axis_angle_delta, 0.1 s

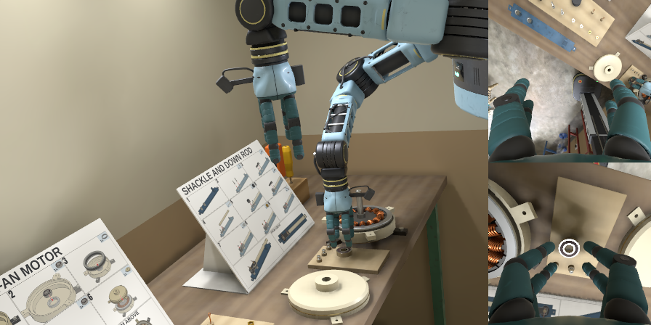R 404 -149 58, 0 0 -100, 29 96 0, 40, tips 18 -28 131, 19 28 131, -19 28 131, -19 -28 131. L 543 279 435, 0 0 -100, 0 -100 0, 112, tips 19 66 131, 19 -66 131, -19 -66 131, -19 66 131. Base. Camera 598 1224 677, 1 -96 -27, -99 3 -16

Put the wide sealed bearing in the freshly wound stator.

right position: -0.1 0.0 -1.0; gripper: 3.1; thumb: 0.0 0.5 -0.1; index: 0.0 -0.8 -0.2; middle: 0.0 -0.7 -0.1; ring: 0.0 0.8 -0.2
left position: 0.0 0.0 0.0; rotation: 0.41 -0.91 0.08 0.1
base: 0.0 0.0 0.0
